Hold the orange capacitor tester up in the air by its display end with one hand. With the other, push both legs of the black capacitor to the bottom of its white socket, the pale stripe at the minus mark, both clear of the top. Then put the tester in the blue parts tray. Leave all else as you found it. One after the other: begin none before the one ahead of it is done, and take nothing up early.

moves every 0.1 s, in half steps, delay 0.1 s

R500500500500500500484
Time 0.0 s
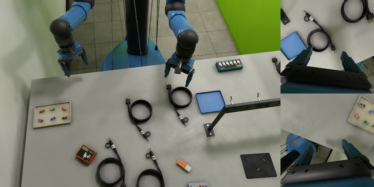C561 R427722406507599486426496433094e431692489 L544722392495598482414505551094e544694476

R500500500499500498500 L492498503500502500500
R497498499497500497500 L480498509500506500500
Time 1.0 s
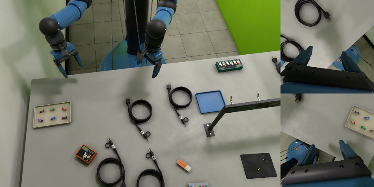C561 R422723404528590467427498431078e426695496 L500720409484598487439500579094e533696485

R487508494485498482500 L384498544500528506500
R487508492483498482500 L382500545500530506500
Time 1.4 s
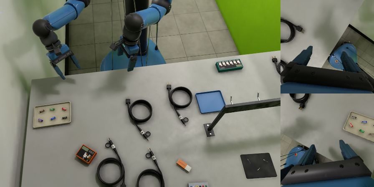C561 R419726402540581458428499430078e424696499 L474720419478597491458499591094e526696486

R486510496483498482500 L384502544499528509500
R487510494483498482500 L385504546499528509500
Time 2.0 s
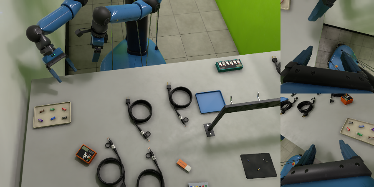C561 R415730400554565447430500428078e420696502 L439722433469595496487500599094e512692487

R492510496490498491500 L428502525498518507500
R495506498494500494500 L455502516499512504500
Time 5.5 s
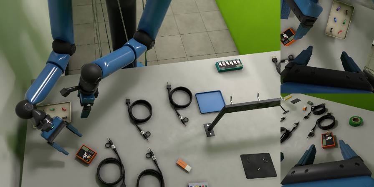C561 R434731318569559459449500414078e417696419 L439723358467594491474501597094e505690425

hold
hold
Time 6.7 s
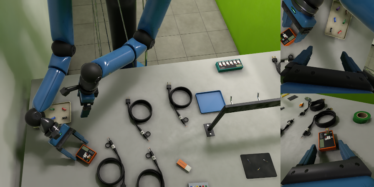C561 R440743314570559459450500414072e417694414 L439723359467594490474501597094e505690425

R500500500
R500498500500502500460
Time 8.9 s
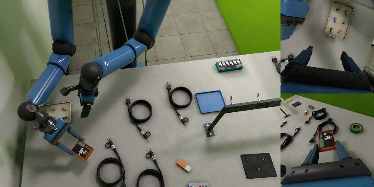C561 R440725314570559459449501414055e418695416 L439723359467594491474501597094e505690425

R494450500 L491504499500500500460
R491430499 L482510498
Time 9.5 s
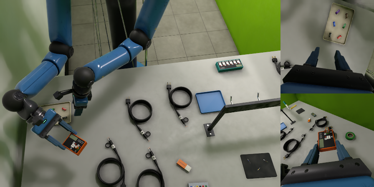C561 R437700314570559459449500414055e415692411 L428729357467594491474500597040e499686421

R496444499 L437538488498498501500
R496466499 L448532490
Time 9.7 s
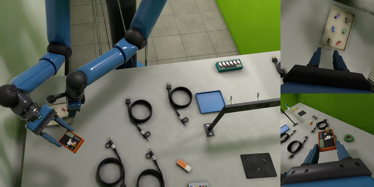C561 R436692314570559459449500414055e415691408 L419735355468594491474501596040e495682419

R500484500 L465522495
L478512497
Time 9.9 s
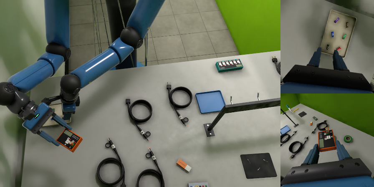C561 R436691313570559459449501414055e414690407 L416737354468594490474501596040e491679418

L489504498501500502500
hold
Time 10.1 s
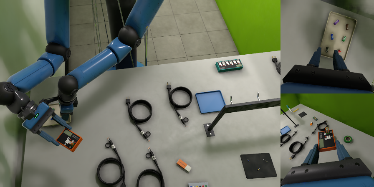C561 R436691313570559459449500414055e414690407 L415737354467594491474500596040e490678417

hold
hold
L501502502500500500480
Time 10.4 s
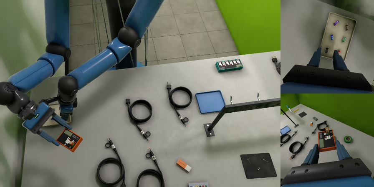C561 R436691313570559459449500414055e414690407 L415737354467594491474500596040e490678417

L503506501
L503512501
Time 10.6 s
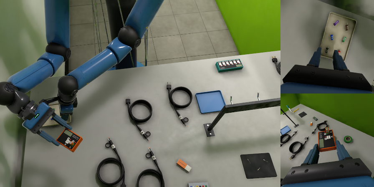C561 R436691313570559459449500414055e414690407 L415738354467594491474500596040e491678417

L503516501
L502518499
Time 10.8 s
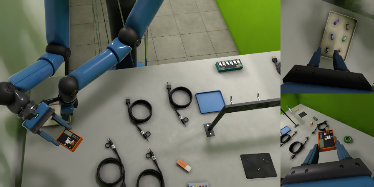C561 R436691313570559459449500414055e414690407 L415740354467594491474500596029e491678417

L502518499500502500487
L500516500
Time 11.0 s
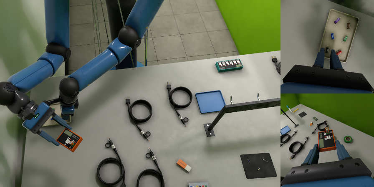C561 R436691313570559459449500414055e414690407 L416742354467594491474500597016e491678417

L501516502
L501512502
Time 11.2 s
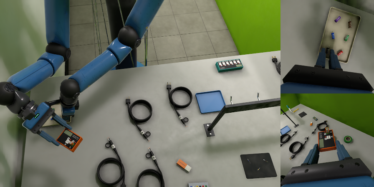C561 R436691313570559459449500414055e414690407 L416743354467594491475500597016e490678416

L500506500
L500502500
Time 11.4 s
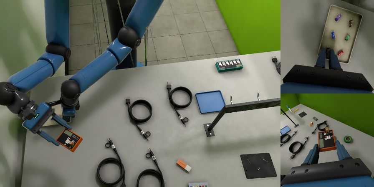C561 R436691313570559459449500414055e414690407 L416745354467594491475500597016e490678416

hold
L500500500500500500484
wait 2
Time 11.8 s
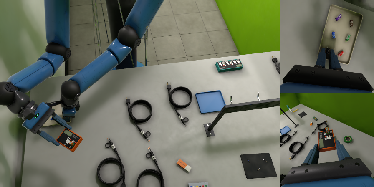C561 R436691314570559459449500414055e414690407 L416745354467594491475500597016e490678416

hold
hold
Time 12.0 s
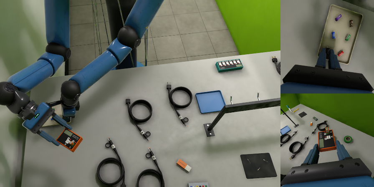C561 R436691314570559459449500414055e414690407 L416745354467594491475500597009e490678416

hold
L501498502
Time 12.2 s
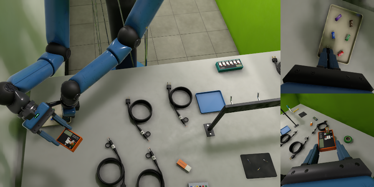C561 R436691313570559459449500414055e414690407 L416745354467594491475500597009e490678416

L501492502
L500482500
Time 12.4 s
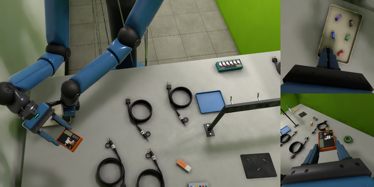C561 R436691313570559459449500414055e414690407 L416744354467594491475500597009e491678416

L500470500
L500464500
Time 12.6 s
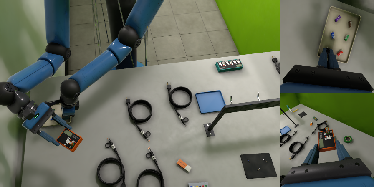C561 R436691313570559459449500414055e414690407 L416740354467594491474500597009e491678417

L500470500
L500478500
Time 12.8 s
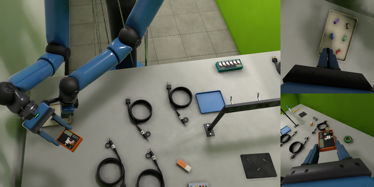C561 R436691313570559459449500414055e414690407 L416737354467594491474500597009e491679417

hold
L500496500
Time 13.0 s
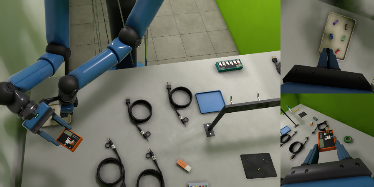C561 R436691313570559459449500414055e414690407 L416736354467594491474500597009e491679417

hold
hold
L509496501496510499500
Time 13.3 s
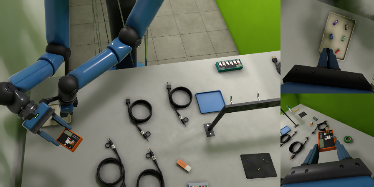C561 R436691313570559459449500414055e414690407 L416736354467594491474500597009e491679417

L522490501489522498500
L542482500482540498500
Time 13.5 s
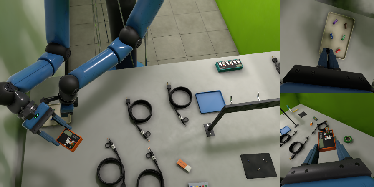C561 R436691313570559459449501414055e414690407 L418735354467594490483504598009e493681418

R503498501498500501500 L558474497473558496500
R511498502494494506500 L575470497465574495500
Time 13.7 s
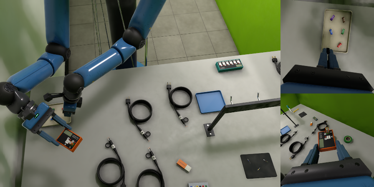C561 R436691313570559459450499413055e414690408 L426731354465593487512518598009e498685420

R525500504489486512500 L586466498459584493500
R544502506483474523500 L590464497456586490500
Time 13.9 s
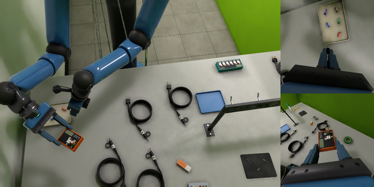C561 R440691314569561461456492410055e415690407 L436727353463591484543533584009e504689424

R562504508475462532500 L590466497456588488500
R577506509469450538500 L590468497455588486500
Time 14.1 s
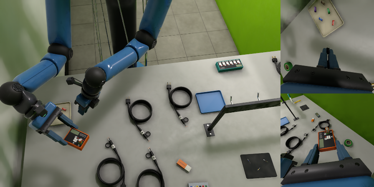C561 R445692315567565464469481407055e418690406 L444724353461590481563541566009e510693427

R588508510464442542500 L590468497453588487500
R592512511466438541500 L590470497452586485500
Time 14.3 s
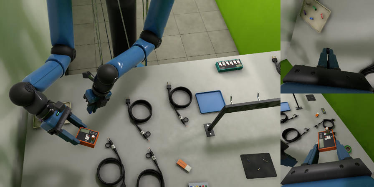C561 R455693316563571469494465407055e423689404 L454721353459589478582546533009e516695430

R593514512467434539500 L590470497449584482500
R591514513468430536500 L590472497449584480500
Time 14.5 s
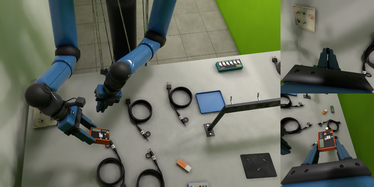C561 R466695317558577475524455414055e428687401 L464717352457587475590543495009e521697434

R589516512469430534500 L590474497449584480500
R589518512473428533500 L590474497448582478500
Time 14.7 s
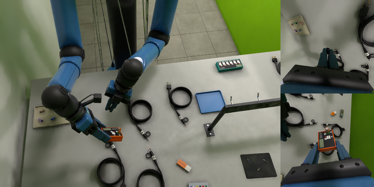C561 R478697318552584483558451435055e434685399 L476714352454584471582528451009e525699436

R591520511474426530500 L590474497447580474500
R591520511477424527500 L590476497447578474500
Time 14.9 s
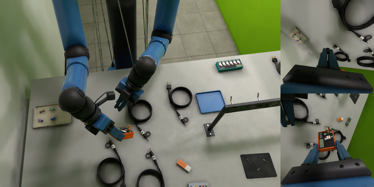C561 R489700319546588489579454460055e440682396 L486711351453582468565508424009e528700439

R591522513481422524500 L590478497444578473500
R591526513482422521500 L589480495443578471500
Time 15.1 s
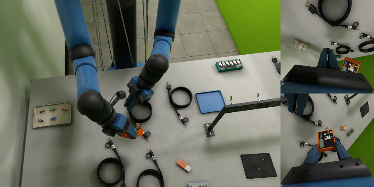C561 R496702320541591495589458482055e447678393 L494709351451580465546490412009e531700441

R589526512483422519500 L587482495445576468500
R579524509488428515500 L583482495445572470500
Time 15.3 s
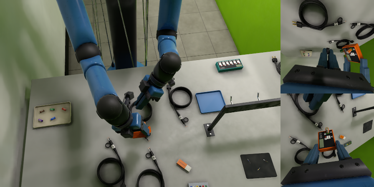C561 R509706322534594502592467519055e454673391 L506706350450578462509461408009e534700442

R566520509491438511500 L573486492450564473500
R547514507494456506500 L555494481460548476500
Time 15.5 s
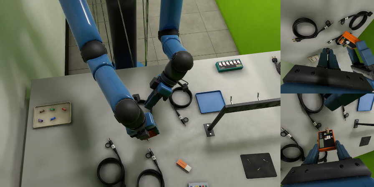C561 R516708323529596506587471540055e460668388 L514705349448576460485446417009e536700442

R527508504497474503500 L533500474471534483500
R511504502499488503500 L511504471484520491500
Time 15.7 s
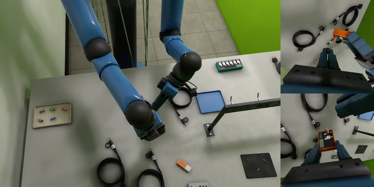C561 R518709323527596508584472546055e463665387 L517705347448575459475440424009e537700440

L498508471494508496500
L494506477
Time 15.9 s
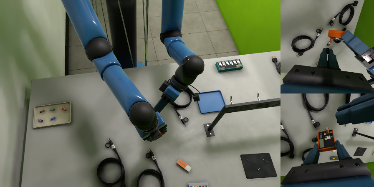C561 R518709323526596508584473547055e463664387 L516706342448575459471439426009e537699437

L495504487
L498502494
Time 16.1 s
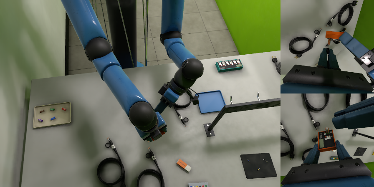C561 R518709323527596508584473547055e463664387 L516707341448575459471439426009e537699436

hold
hold
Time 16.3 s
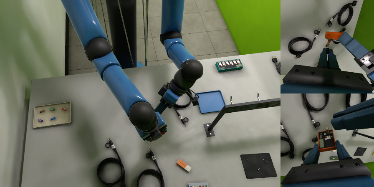C561 R518709323527596508584473547055e463664387 L516707341448575459471439426009e537699436

hold
hold
L498500494
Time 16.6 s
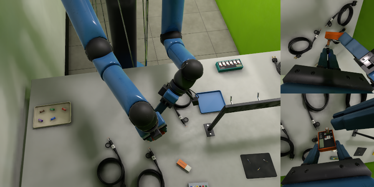C561 R518709323527596508584473547055e463664387 L516707341448575459471439426009e537699436

L495502487
L490504478499500498500
